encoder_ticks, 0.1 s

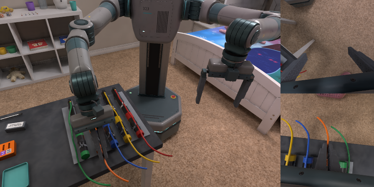R joints 88 12 -97 39 -83 62 -7, 895 -115 767, 31 21 -93, 55 -83 0, 5. L joints 96 39 -86 83 93 -98 44, 687 276 883, 0 0 -100, 0 100 0, 128. Torso joints 541. Camera 1230 51 1325, -77 -9 -63, -13 99 1
3053,2179,949,2487,1107,2755,1965,5,3137,2493,1073,2992,3110,930,2552,128,541

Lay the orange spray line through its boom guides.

3052,2190,950,2506,1105,2745,1974,26,3137,2493,1073,2991,3110,930,2551,128,541
